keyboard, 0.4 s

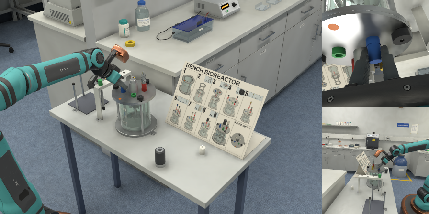R -189 858 1482, 46 79 41, -66 0 75, 19. Camera 1072, -1 55 84, 100 3 0

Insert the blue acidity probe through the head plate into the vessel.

> a1 r1 x19
